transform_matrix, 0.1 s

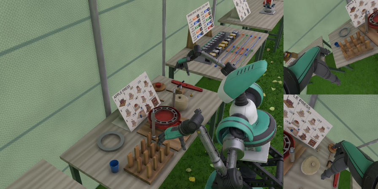R 578 -289 317, 0 0 -100, 99 -14 0, 72, tips 15 -12 123, 16 105 124, 6 44 75, -10 40 68, -22 39 63. L 339 490 379, 0 0 -100, -100 0 0, 96, tips 15 12 123, 21 -106 124, 4 -106 125, -13 -107 122, -28 -104 102. Base. Camera 22 1350 1309, 40 -72 -57, -89 -46 -4
right matrix: 0.137 0.991 0.001 0.578 0.991 -0.137 -0.002 -0.289 -0.002 0.001 -1.000 0.317; gripper: 0.072; thumb: 0.015 -0.012 0.123; index: 0.016 0.105 0.124; middle: 0.006 0.044 0.075; ring: -0.010 0.040 0.068; little: -0.022 0.039 0.063
left matrix: 0.000 -1.000 0.000 0.339 -1.000 0.000 0.000 0.490 0.000 0.000 -1.000 0.379; gripper: 0.096; thumb: 0.015 0.012 0.123; index: 0.021 -0.106 0.124; middle: 0.004 -0.106 0.125; ring: -0.013 -0.107 0.122; little: -0.028 -0.104 0.102
base: 0.000 0.000 0.000

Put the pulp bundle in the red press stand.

right matrix: 0.137 0.991 0.000 0.578 0.991 -0.137 -0.001 -0.289 -0.001 0.001 -1.000 0.314; gripper: 0.071; thumb: 0.015 -0.010 0.124; index: 0.015 0.103 0.124; ring: -0.010 0.041 0.066; little: -0.021 0.038 0.061
left matrix: 0.000 -1.000 0.001 0.339 -1.000 0.000 0.000 0.491 0.000 -0.001 -1.000 0.379
